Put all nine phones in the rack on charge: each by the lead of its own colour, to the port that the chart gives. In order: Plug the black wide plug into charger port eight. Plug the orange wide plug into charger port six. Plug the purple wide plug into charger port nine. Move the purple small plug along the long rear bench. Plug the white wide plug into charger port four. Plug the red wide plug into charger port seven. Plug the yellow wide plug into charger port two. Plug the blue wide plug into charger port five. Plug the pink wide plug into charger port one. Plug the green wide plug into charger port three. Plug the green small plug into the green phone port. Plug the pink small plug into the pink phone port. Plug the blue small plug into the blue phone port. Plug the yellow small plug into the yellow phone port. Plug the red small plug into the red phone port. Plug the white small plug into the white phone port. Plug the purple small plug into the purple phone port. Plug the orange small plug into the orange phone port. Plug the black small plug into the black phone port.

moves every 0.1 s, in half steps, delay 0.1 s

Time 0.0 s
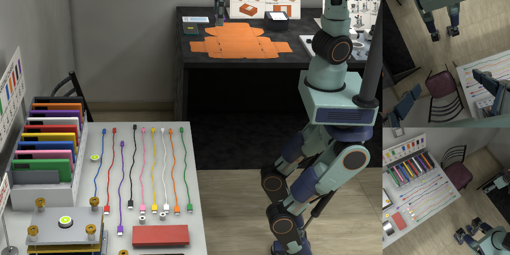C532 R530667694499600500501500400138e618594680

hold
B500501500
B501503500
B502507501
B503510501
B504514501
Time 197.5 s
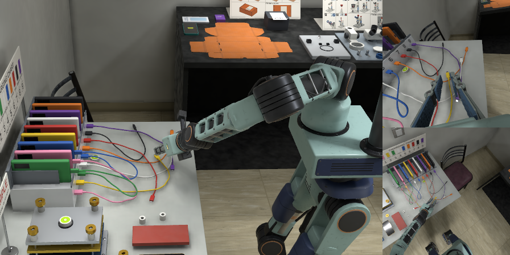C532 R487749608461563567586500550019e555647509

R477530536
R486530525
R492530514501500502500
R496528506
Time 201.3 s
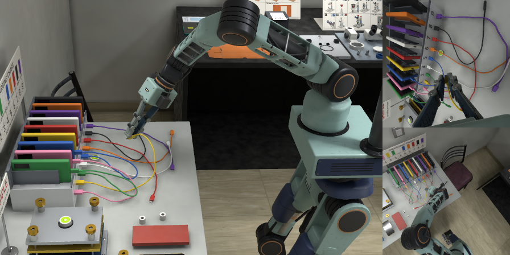C532 R463730602447583483565553554012e536617552

R474500486476492528500e472522551
R476502488474492529500e469530554
R477504489474492527500e466538557
R479506489474492527500e466544557
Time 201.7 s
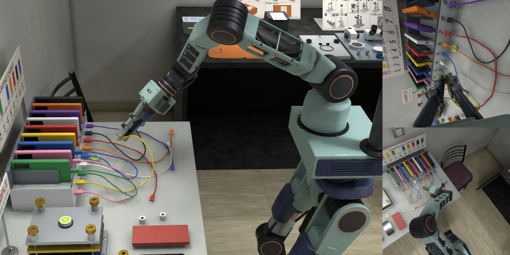C532 R458730599433566465549574546012e530621563

R479506491474492527500
R478506491473492525500
R478506493473492525500
R480506492473492525500
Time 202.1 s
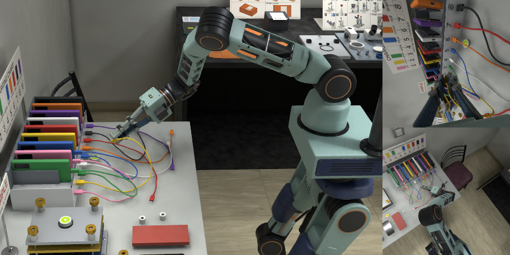C532 R453731596425544450531589532012e523631576

R480506492472490523500
R477508496472490523500e483574553
R475508495474492522500
R472508493475492520500
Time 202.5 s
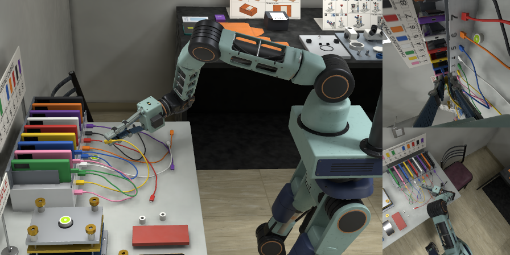C532 R448733595424519438513598514012e519645589

R466506495480494516500
R463506497485496512500
R460504496
R460504496496500501500e498526501
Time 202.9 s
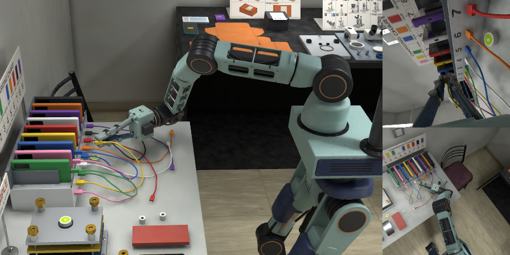C532 R440734594426501433501600500012e518659598

R462504495
R468504495
R480502499
hold
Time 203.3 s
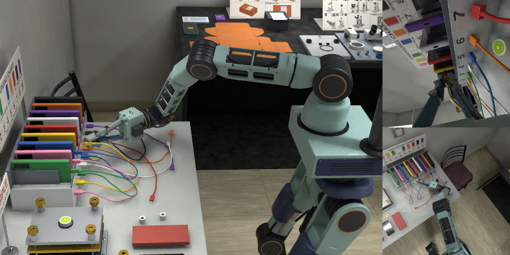C532 R433734593426500433501600499012e518664598

hold
hold
R490500502500504500500
R482500503498508501500
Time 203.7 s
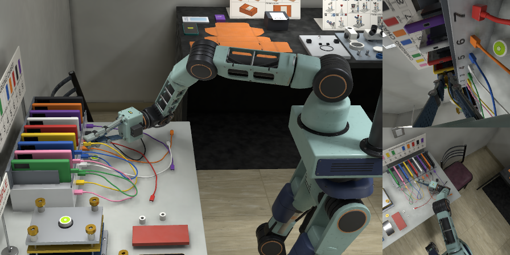C532 R432734593425501433501600500012e518664598

R485498499
R490498497
R494498496
R496498495
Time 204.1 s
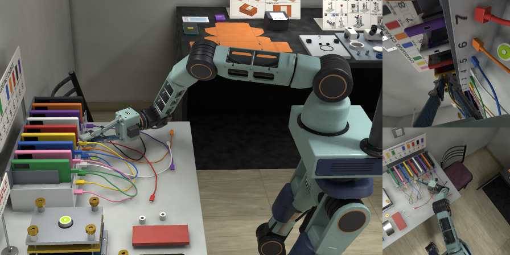C532 R429734593423500436501600499012e518664598

R497502497
R497504497
R496502500
R494500500
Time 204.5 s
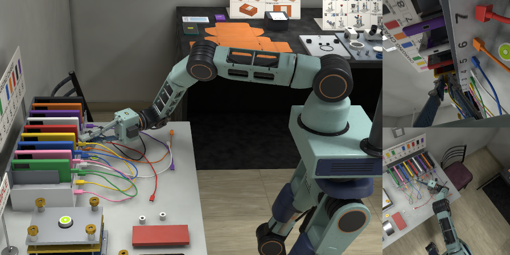C532 R429734592423499436500600499012e518664598

R487500500
R483500500
R480500499
R480500499
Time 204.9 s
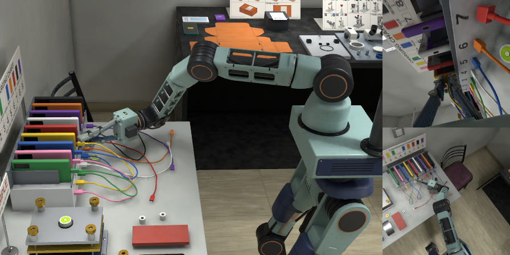C532 R427734592424499435501600498012e518665599

R485500499
hold
R493500498
R499500498e498494488
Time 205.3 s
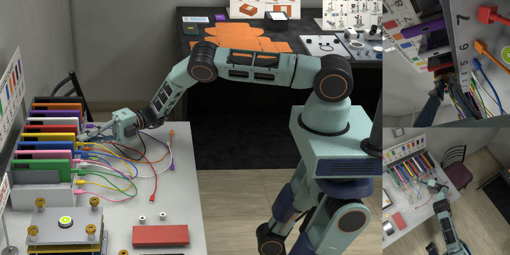C532 R427734592424500435501600498012e518665599

hold
R499500498
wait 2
R497500499
R496500500500500500510
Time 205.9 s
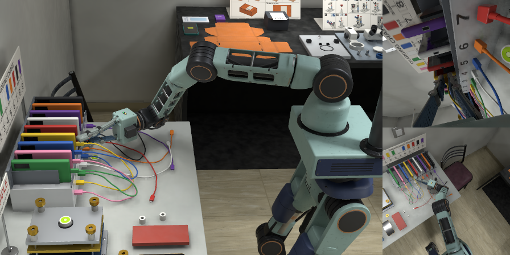C532 R427734592423500436501600499012e517665598

R496500500500500500508
hold
hold
hold
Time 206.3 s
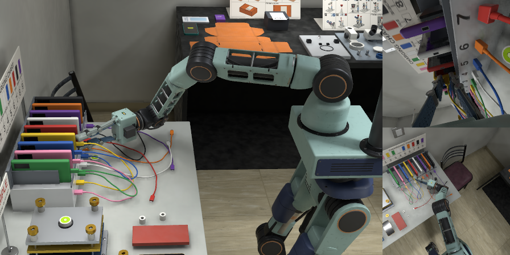C532 R426734592423500436501600499020e517665598

R506500500
R513500501500500500480
hold
hold
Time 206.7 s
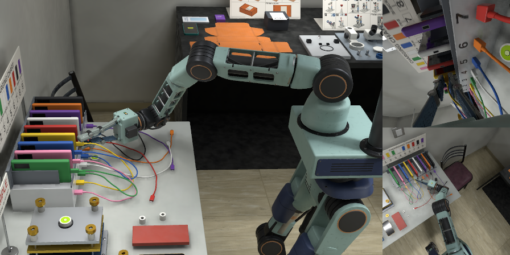C532 R428734592423500436501600499013e517664598

hold
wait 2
R500500500501500502500
R498500501
R494500500
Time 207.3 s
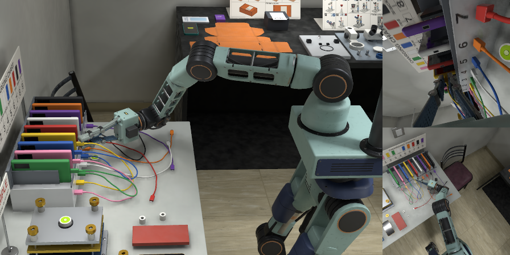C532 R428734592423500436500600499012e518664598

R491500499
hold
R494500500
R500500500
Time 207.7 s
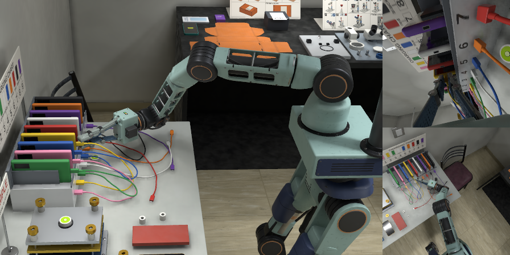C532 R428734592424499435500600499012e518665598

R506500500
R508500499
hold
hold
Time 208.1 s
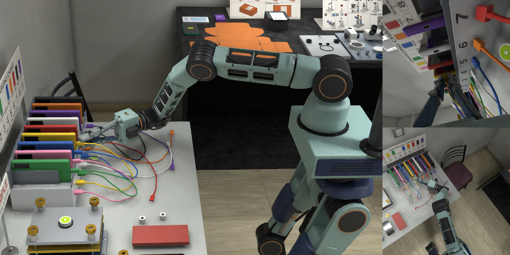C532 R428734592423499436500600499012e517664598

R504500500500498500512
hold
hold
hold
